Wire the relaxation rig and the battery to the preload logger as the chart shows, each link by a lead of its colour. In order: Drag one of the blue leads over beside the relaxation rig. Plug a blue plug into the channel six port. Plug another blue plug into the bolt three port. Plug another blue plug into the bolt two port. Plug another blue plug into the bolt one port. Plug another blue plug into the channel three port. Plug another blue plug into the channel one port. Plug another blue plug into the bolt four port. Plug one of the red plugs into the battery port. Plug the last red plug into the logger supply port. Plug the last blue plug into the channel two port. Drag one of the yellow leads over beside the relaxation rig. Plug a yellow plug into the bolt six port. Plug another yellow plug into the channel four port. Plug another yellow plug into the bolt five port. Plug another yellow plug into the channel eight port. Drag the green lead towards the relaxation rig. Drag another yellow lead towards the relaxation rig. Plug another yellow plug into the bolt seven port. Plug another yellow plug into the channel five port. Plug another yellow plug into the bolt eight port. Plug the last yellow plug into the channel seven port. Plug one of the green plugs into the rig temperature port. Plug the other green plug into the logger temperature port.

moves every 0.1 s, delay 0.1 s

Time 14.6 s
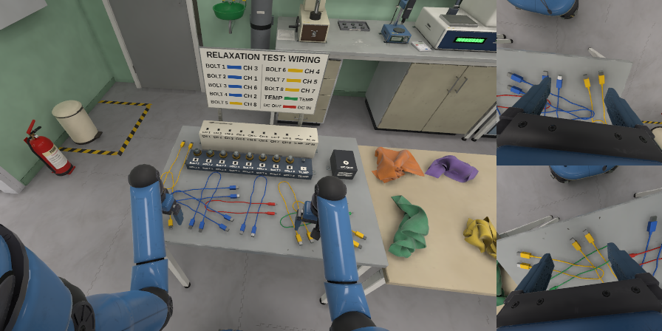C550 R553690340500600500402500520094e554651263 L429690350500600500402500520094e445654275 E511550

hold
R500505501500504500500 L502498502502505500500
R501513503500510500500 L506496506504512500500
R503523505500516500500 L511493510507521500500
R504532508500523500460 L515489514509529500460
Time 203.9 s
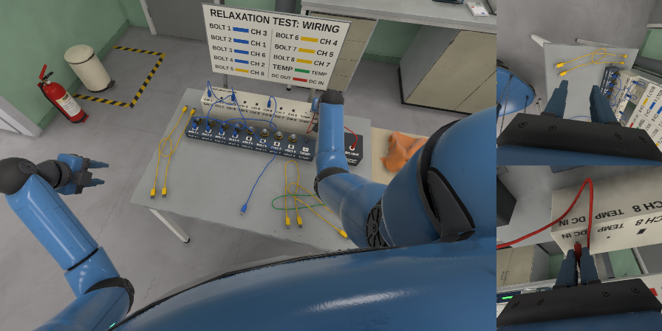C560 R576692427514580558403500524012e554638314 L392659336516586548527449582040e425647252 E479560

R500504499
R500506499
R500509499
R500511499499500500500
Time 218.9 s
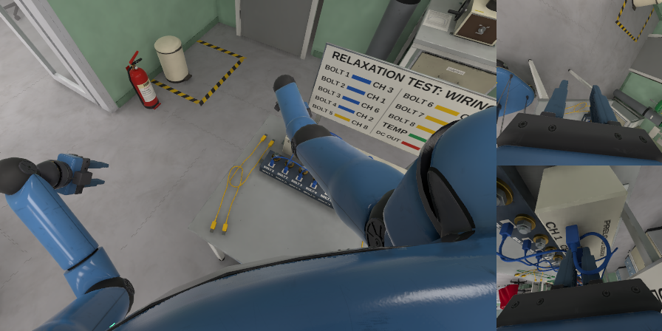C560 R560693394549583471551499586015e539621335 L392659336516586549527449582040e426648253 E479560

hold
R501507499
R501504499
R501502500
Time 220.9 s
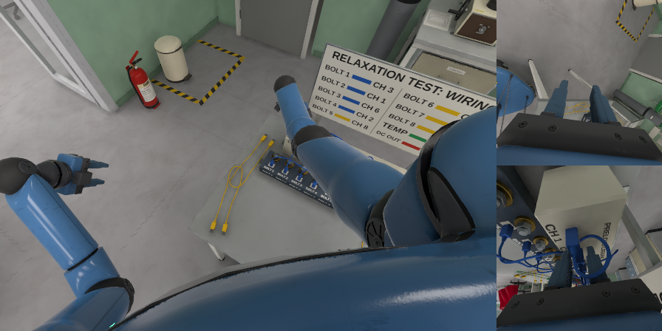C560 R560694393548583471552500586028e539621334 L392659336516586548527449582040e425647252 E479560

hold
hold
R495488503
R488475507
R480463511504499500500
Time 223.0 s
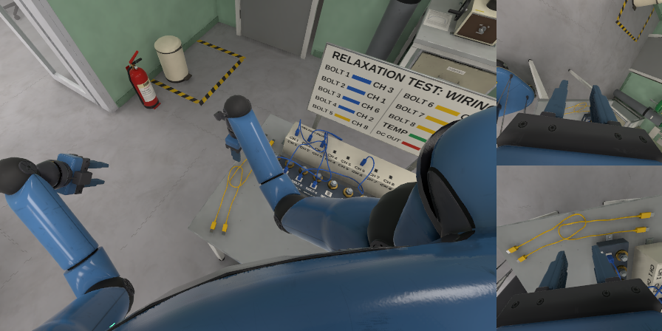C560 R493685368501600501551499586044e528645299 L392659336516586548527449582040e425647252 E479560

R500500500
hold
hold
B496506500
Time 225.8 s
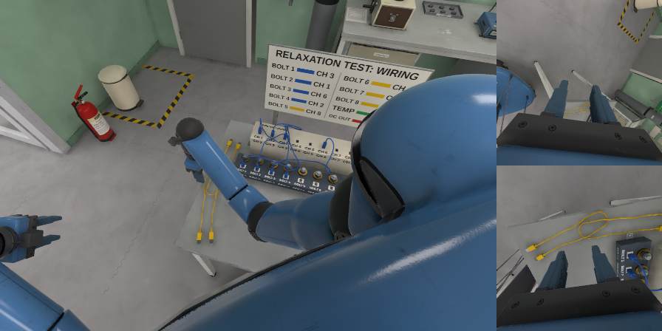C557 R460686361500600500528500596044e511646303 L370660304503586551506449586040e423648232 E465557

hold
hold
hold
R500509500
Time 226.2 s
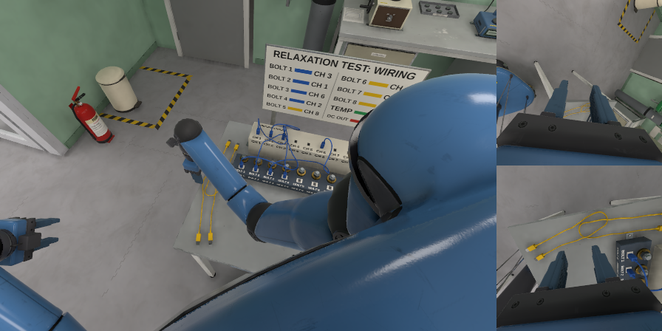C557 R459686361500600500527500596044e511646303 L369660304503586551505449586040e423648232 E464557

R500519500
R500530500
R500536500
R501535499
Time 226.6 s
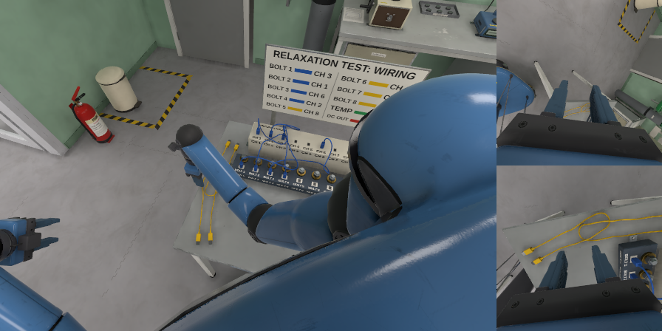C557 R459694361500600500527500596044e512646302 L369660304503586551505449586040e423648231 E464557

R501530499
R501522499
R500515499
R500508500
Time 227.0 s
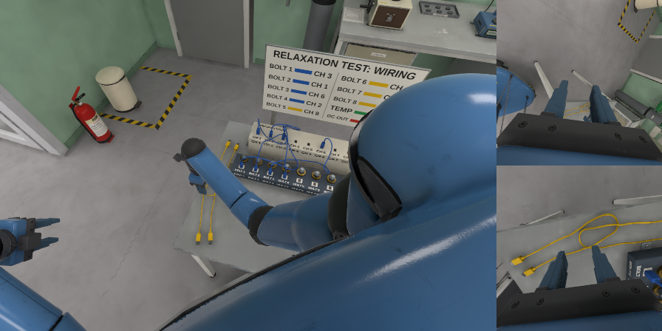C557 R459706360501600499527500596044e512647301 L369660304503586551505449586040e423648232 E464557

hold
hold
hold
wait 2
R501515500501496500475
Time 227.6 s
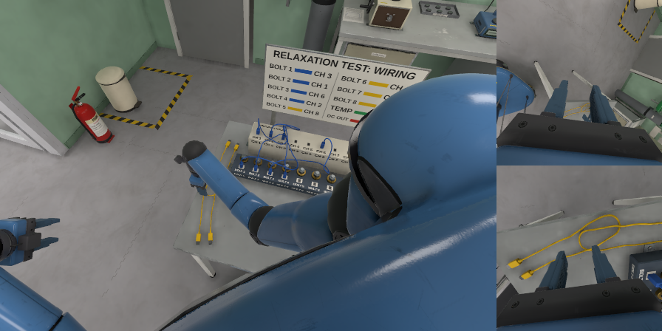C557 R459709360500600500527500596044e512647301 L369660304503586551505449586040e423648232 E464557

R502531500501493501500
R501532500500495501500
R500525500500498500500
R500518500
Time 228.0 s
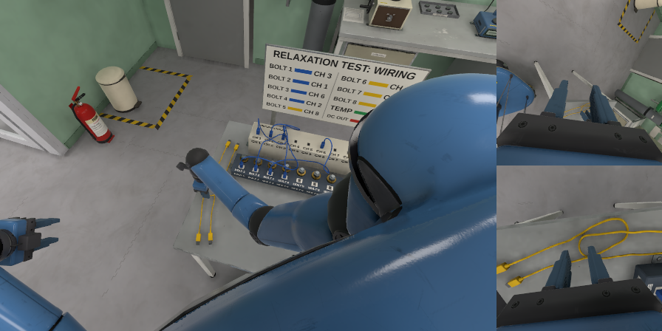C557 R459719360500600500521500598024e512647302 L369660304503586551505449586040e423648232 E464557

R501512500
R500506500
hold
hold
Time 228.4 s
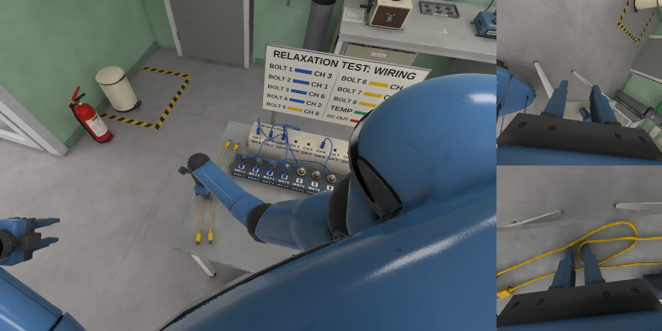C557 R459725360500600500520500598019e511646303 L369660304503586551505449586040e423648231 E464557

R501499500500500500481
hold
R500500500
hold
hold
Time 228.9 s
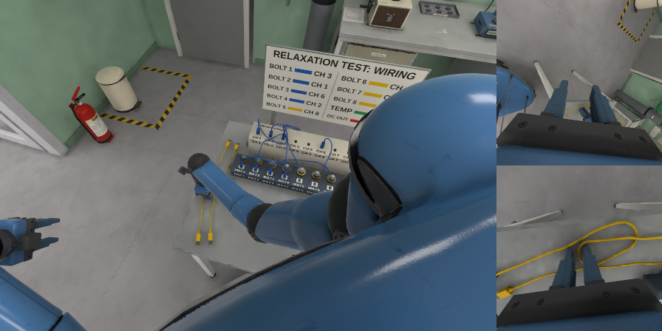C557 R460725360500600500520500598011e511646303 L369660304503586551505449586040e423648232 E464557

hold
hold
hold
R500488500
R500474500
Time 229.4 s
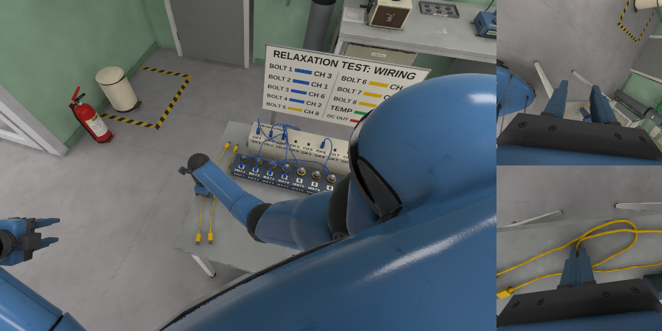C557 R459725360500600500520500598003e511646303 L369660304503586551505449586040e423648232 E464557

R501460499503500499500
R501449498506500498500
R501444497508500497500
R501444497510500496500
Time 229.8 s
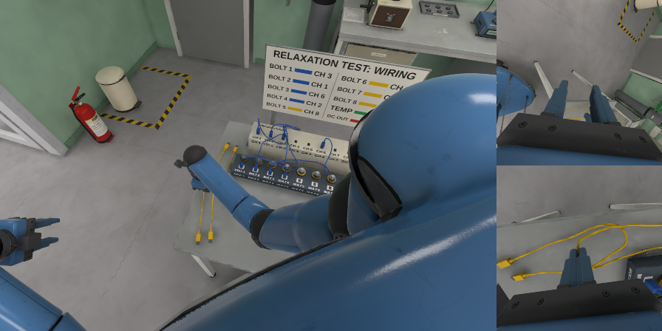C557 R460709360501600505520495598003e514648299 L369660304503586551505449586040e423648231 E464557

R501445497512500497500
R501445498513500498500
R501444499514500500500
R501445499515499502500
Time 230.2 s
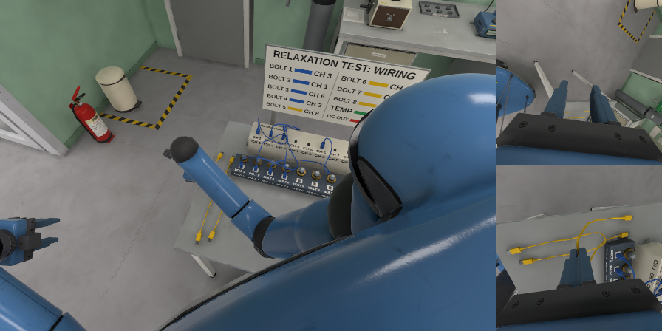C557 R460684359504597523520477595003e515649294 L369660304503586551505449586040e423648232 E464557

R501449499515499504500
R501454499514499506500
R501459500513498509500
R500463500513497512500
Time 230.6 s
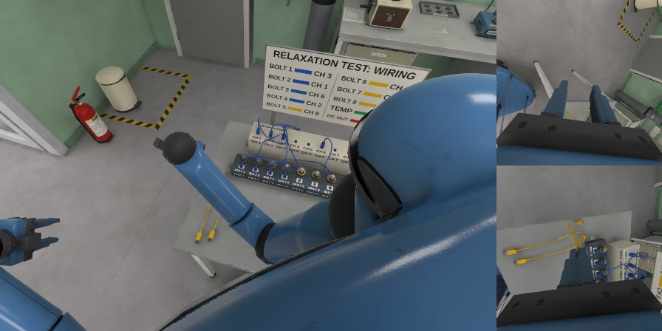C557 R460661359498590544521458588003e516650291 L369660304503586551505449586040e423648232 E464557

R499468501512497513500
R500473501510498513500
R500477500508498511500
R500483499506498508500
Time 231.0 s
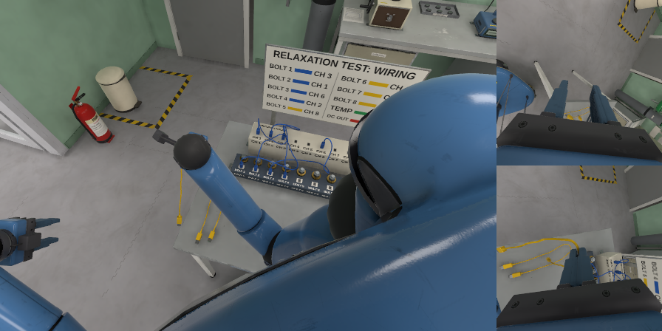C557 R460647359480579558527447581003e521652287 L369660304503586551505449586040e423648232 E464557

R500491500504499505500
R500497500
R500499500500500500500
R500500500
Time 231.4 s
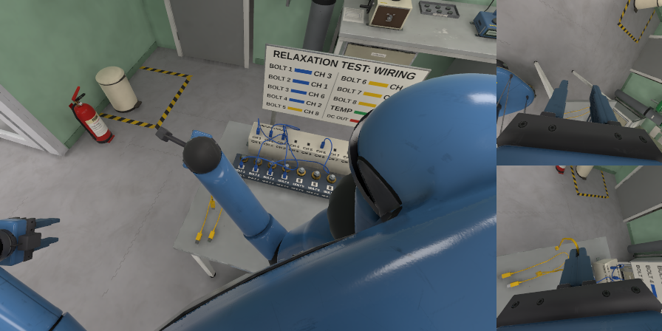C557 R460642358472573563530444578003e523653285 L369660304503586551505449586040e423648232 E464557

hold
hold
hold
hold
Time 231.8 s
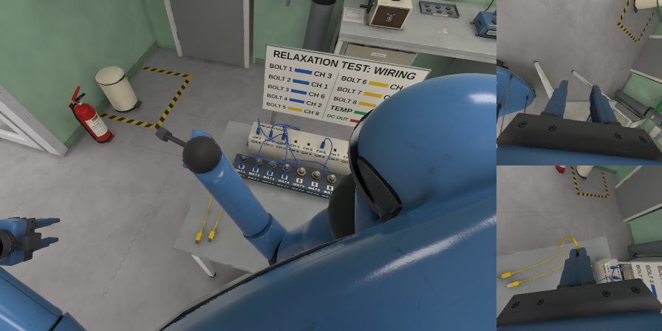C557 R460642358472573562529445578003e523653285 L369660304503586551505449586040e423648231 E464557

hold
hold
hold
hold
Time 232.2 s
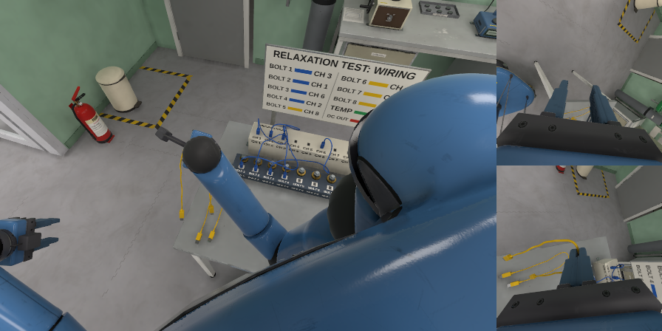C557 R460642358472573562529445578003e523653285 L369660304503586551505449586040e423648232 E464557

hold
hold
hold
hold
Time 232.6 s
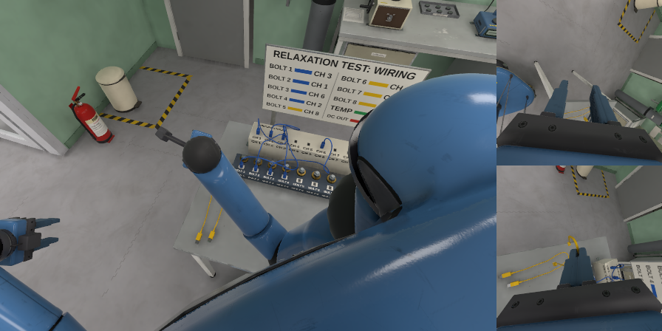C557 R460642358472573562529445578003e523653285 L369660304503586551505449586040e423648232 E464557

hold
hold
hold
hold
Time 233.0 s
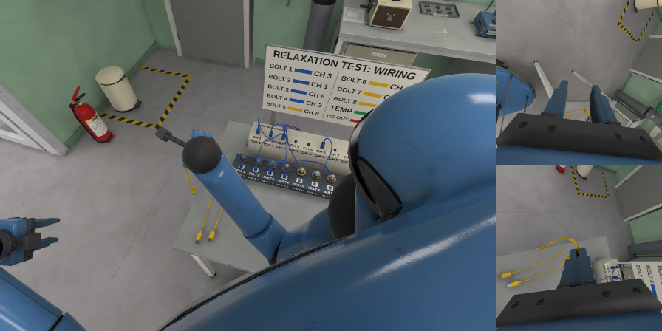C557 R460642358472573562529445578003e523653285 L369660304503586551505449586040e423648232 E464557

hold
hold
hold
hold
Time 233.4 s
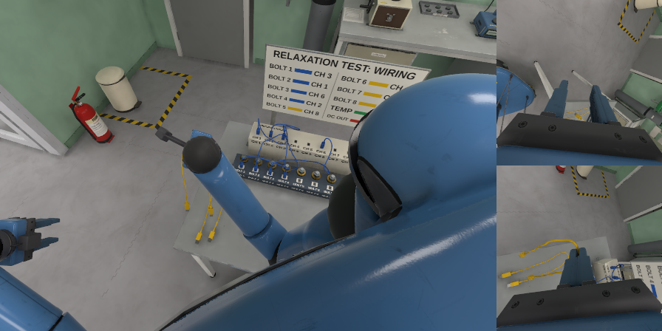C557 R460642358472573562529445578003e523653285 L369660304503586551505449586040e423648232 E464557

hold
hold
hold
hold
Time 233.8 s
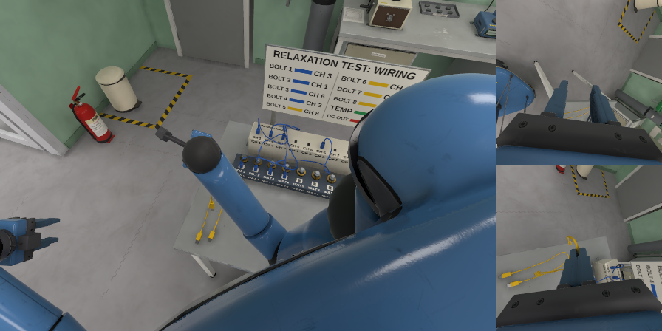C557 R460642358472573562529445578003e523653285 L369660304503586551505449586040e423648232 E464557

hold
hold
hold
hold
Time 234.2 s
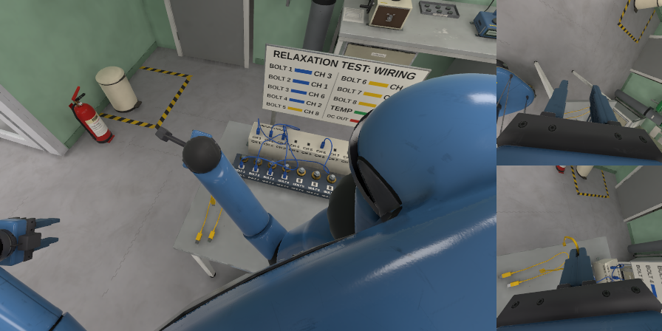C557 R460642358472573562529445578003e523653285 L369660304503586551505449586040e423648232 E464557

hold
hold
hold
hold
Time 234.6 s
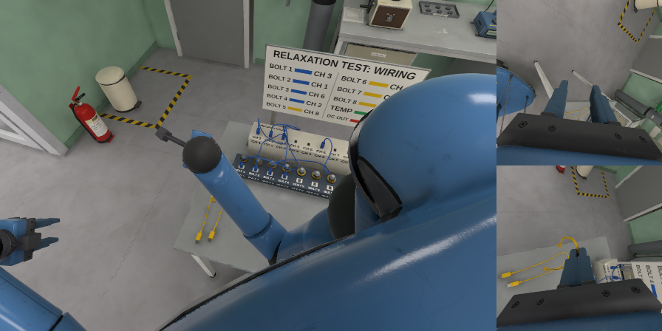C557 R460642358472573562529445578003e523653285 L369660304503586551505449586040e423648232 E464557

hold
hold
hold
hold
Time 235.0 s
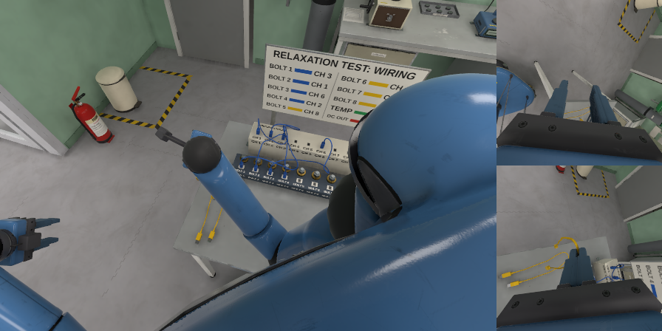C557 R460642358472573562529445578003e523653285 L369660304503586551505449586040e423648232 E464557

hold
hold
hold
hold
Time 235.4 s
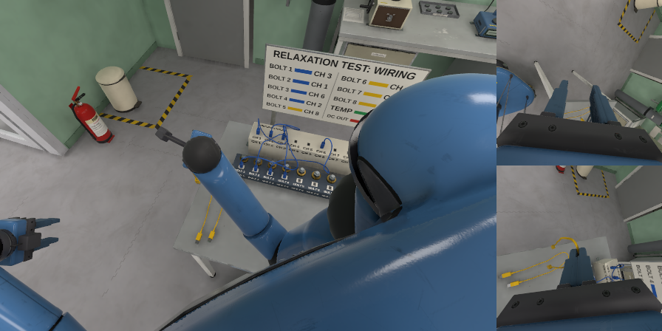C557 R460642358472573562529445578003e523653285 L369660304503586551505449586040e423648232 E464557

hold
hold
hold
hold
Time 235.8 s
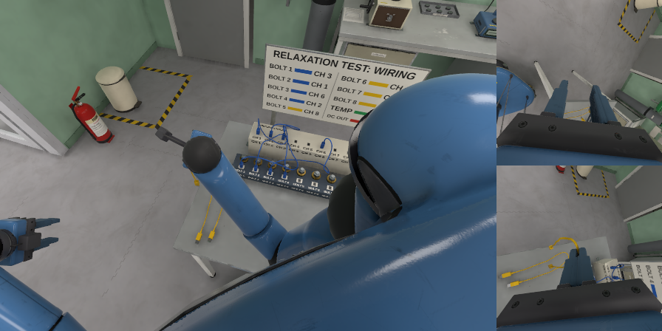C557 R460642358472573562529445578003e523653285 L369660304503586551505449586040e423648232 E464557

hold
hold
hold
hold
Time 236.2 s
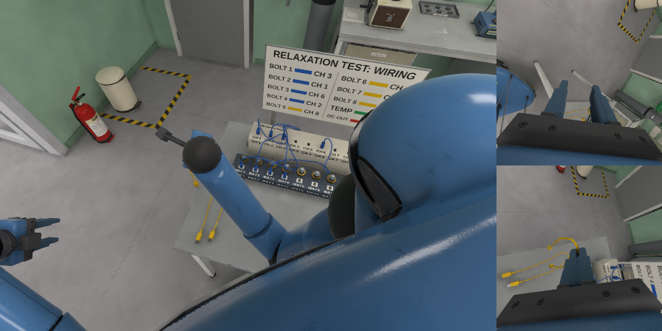C557 R460642358472573562529445578003e523653285 L369660304503586551505449586040e423648232 E464557

hold
hold
hold
hold
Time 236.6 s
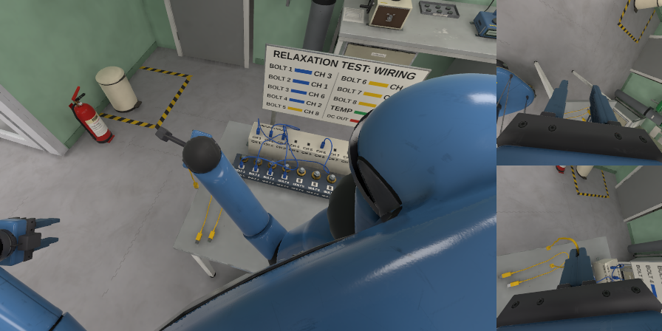C557 R460642358472573562529445578003e523653285 L369660304503586551505449586040e423648232 E464557

hold
hold
hold
hold
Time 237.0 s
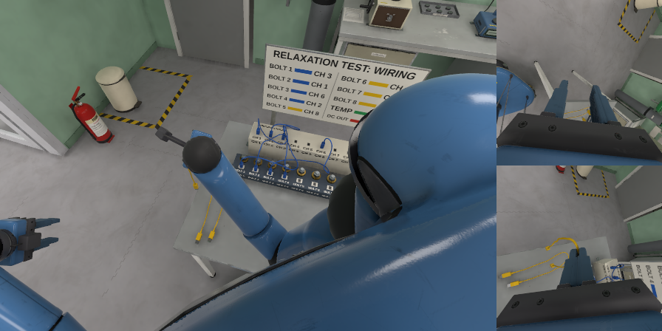C557 R460642358472573562529445578003e523653285 L369660304503586551505449586040e423648232 E464557

hold
hold
hold
hold
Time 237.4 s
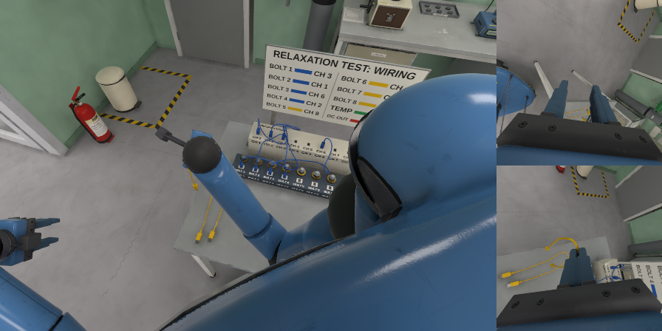C557 R460642358472573562529445578003e523653285 L369660304503586551505449586040e423648232 E464557

hold
hold
R512502496496505499500
R525504491492510499500
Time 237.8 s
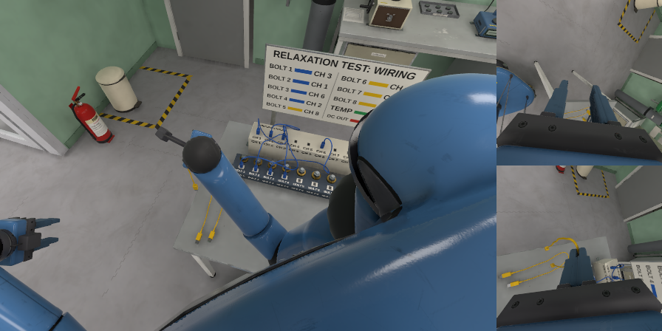C557 R460642358472573562529445578003e523653285 L369660304503586551505449586040e423648232 E464557

R534508487490516501500
R539511485488521503500
R537512486489520505500
R531512489492518507500
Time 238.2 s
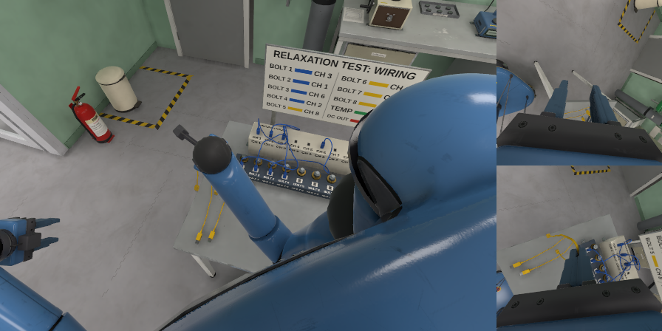C557 R474646353484582556548457576003e527653283 L369660304503586551505449586040e423648231 E464557

R525513492494515506500
R523513494494512505500
R522513496494510503500
R523513497495508501500
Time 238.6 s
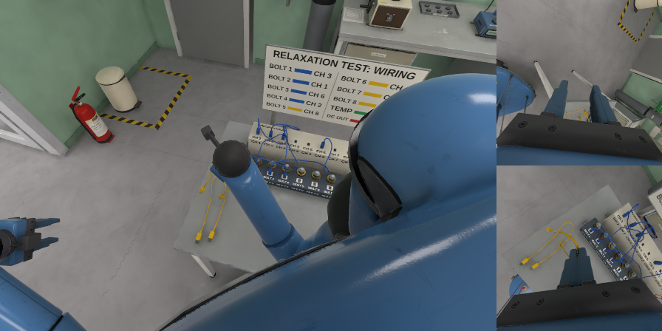C557 R486651350489586550568471567003e534654277 L369660304503586551505449586040e423648232 E464557

R524514499495507500500
R527516500493507500500
R532520501492509500500
R537525501491511499500
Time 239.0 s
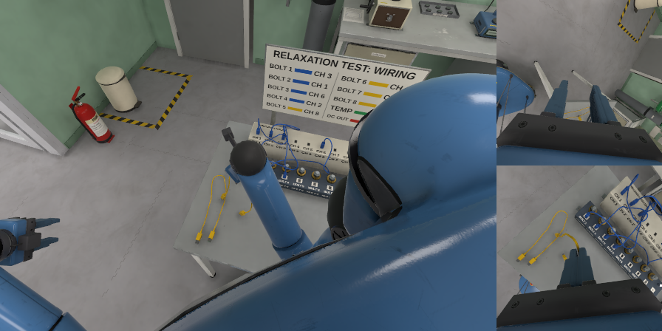C557 R497658349493590542576477561003e538654273 L369660304503586551505449586040e423648232 E464557

R541531502489514499500
R544535503487516500500
R545537503486517500500
R546539503486517500500
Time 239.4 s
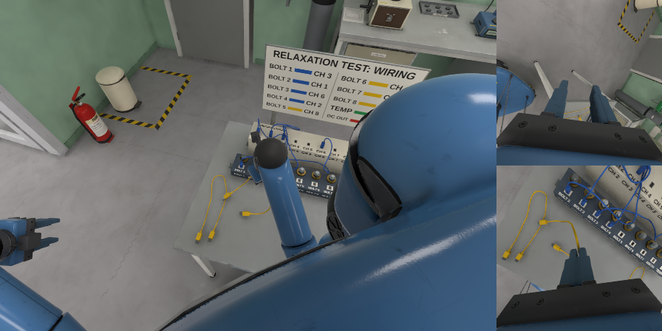C557 R512669350499595530586485549003e539654268 L369660304503586551505449586040e423648232 E464557

R545540503487517500500
R543541503488517500500
R540543503491515500500
R538545503494512501500
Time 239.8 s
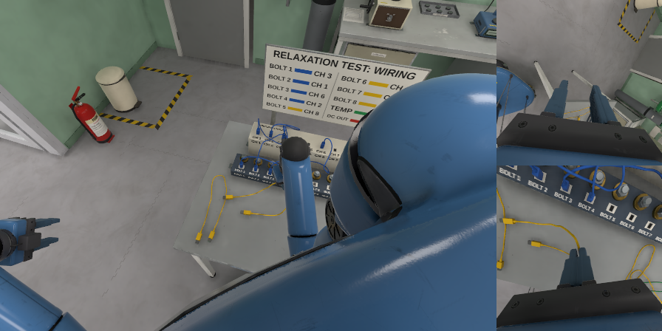C557 R535689351503600506597496524003e536654271 L369660304503586551505449586040e423648232 E464557

R537546503496509501500
R535546503499507501500
R530542502501504500500
R525536502502502500500
